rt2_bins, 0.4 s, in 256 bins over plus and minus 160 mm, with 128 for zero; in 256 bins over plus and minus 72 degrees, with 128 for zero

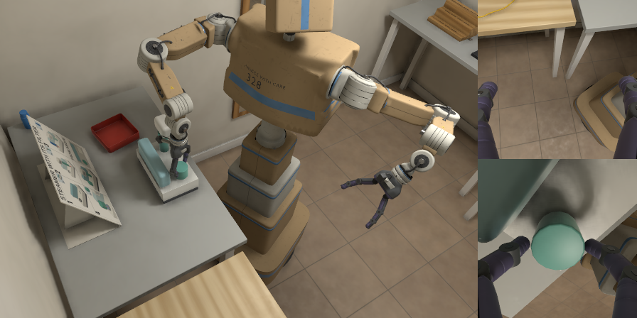R 395 -169 116, 0 0 -100, -97 -24 0, 58, tips 0 -38 146, 0 37 147. L 270 451 269, 53 -42 -73, -54 -83 9, 126, tips 0 75 146, 0 -74 147. Base. Camera 1117 474 1320, -56 -31 -76, -56 83 7

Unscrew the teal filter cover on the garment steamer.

0 128 128 128 128 128 151 183 128 139 125 128 112 123 128 128 128 128 128 128 0 128 128 128 128 128 128 128 128 128
